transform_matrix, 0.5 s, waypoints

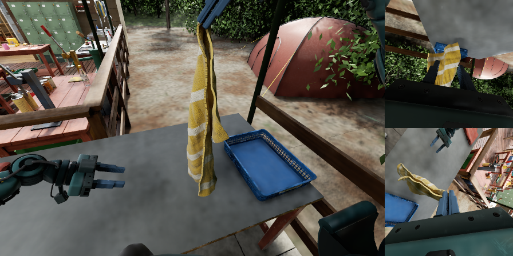R 437 -159 1427, 42 46 -78, 42 67 62, 3. L 462 98 1021, 0 -86 -52, 100 0 0, 44. Base. Head -18 38. Camera 112 -26 1446, 75 -24 -62, -31 -95 0
right matrix: -0.807 0.418 0.417 0.437 0.585 0.667 0.462 -0.159 -0.085 0.617 -0.783 1.427; gripper: 0.003
left matrix: -0.005 1.000 0.001 0.462 0.515 0.004 -0.857 0.098 -0.857 -0.003 -0.515 1.021; gripper: 0.044
base: 0.000 0.000 0.000
head: -0.313 0.663

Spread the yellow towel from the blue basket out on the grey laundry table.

right matrix: -0.882 0.206 0.423 0.434 0.393 0.817 0.422 -0.158 -0.259 0.539 -0.802 1.423; gripper: 0.000
left matrix: -0.005 1.000 0.002 0.462 0.515 0.004 -0.857 0.098 -0.857 -0.003 -0.515 1.021
